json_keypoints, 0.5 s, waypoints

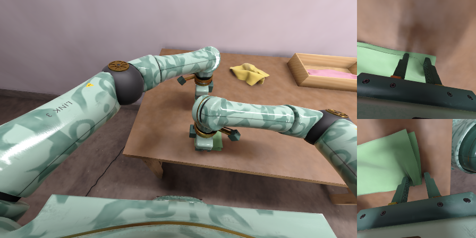R 360 -66 17, 2 -1 -100, -100 5 -2, 34. L 567 -65 16, -3 0 -100, 100 -4 -3, 34. Base. Camera 168 4 481, 54 3 -84, 6 -100 0
{"right": {"points": [357.7, -64.6, 137.4, 387.3, -67.0, 18.0, 333.0, -64.4, 16.8]}, "left": {"points": [571.0, -65.3, 135.7, 594.2, -65.8, 14.9, 540.1, -63.8, 16.6]}, "base": [0.0, 0.0, 0.000]}

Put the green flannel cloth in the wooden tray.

{"right": {"points": [353.4, -63.0, 147.4, 383.2, -65.3, 28.0, 328.9, -62.6, 26.8]}, "left": {"points": [589.1, -62.2, 145.6, 610.0, -62.8, 24.4, 555.9, -60.8, 27.1]}, "base": [-0.3, -0.5, 0.000]}
